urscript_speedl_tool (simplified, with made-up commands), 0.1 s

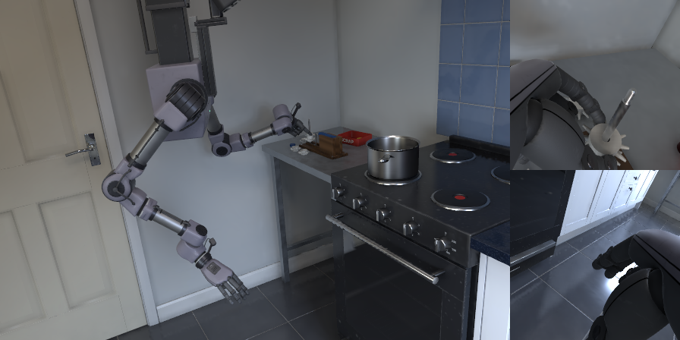R -164 879 1264, 31 95 10, 68 -15 -72, 96, tips 15 -12 123, 26 105 124, 5 106 125, -16 106 122, -40 102 103. L 209 552 2064, 73 68 8, 22 -13 -97, 21, tips 15 -21 124, 22 -70 126, 5 -45 65, -12 -42 58, -28 -40 53. Camera 1476, -3 33 94, 99 10 0

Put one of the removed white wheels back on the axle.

right: speedl(in_tool([0.000, 0.000, 0.000, 0.00, 0.00, 0.00]), a=5)
right: rq_move(0)
right: set_thumb([0.000, 0.000, 0.000])
right: set_index([0.000, 0.000, 0.000])
right: set_middle([0.000, 0.000, 0.000])
right: set_ring([0.000, 0.000, 0.000])
right: set_little([0.000, 0.000, 0.000])
left: speedl(in_tool([-0.014, 0.002, -0.093, 0.00, 0.00, 0.00]), a=5)
left: rq_move(173)
left: set_thumb([0.000, 0.000, 0.000])
left: set_index([0.005, -0.016, 0.000])
left: set_middle([0.000, 0.005, 0.034])
left: set_ring([0.001, 0.005, 0.025])
left: set_little([0.000, 0.005, 0.020])
